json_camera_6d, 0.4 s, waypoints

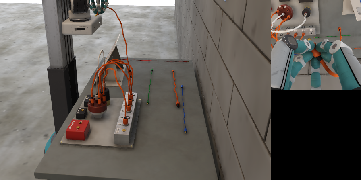R -199 -429 1629, 6 92 39, 90 -22 38, 16, tips 0 -17 144, 12 -3 146, 10 12 145, -9 13 145, -12 -2 146. Base. Camera 832, 0 -91 -42
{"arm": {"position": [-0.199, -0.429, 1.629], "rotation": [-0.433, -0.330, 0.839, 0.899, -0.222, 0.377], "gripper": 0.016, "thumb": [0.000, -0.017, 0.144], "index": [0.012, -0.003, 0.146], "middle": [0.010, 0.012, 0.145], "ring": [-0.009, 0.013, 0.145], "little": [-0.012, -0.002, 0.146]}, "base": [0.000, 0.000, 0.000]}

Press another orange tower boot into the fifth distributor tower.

{"arm": {"position": [-0.251, -0.425, 1.648], "rotation": [-0.496, -0.367, 0.787, 0.869, -0.205, 0.452], "gripper": 0.001, "thumb": [0.000, -0.014, 0.143], "index": [-0.012, 0.006, 0.127], "middle": [-0.009, -0.001, 0.131], "ring": [0.010, -0.001, 0.130], "little": [0.011, 0.009, 0.128]}, "base": [0.000, 0.000, 0.000]}
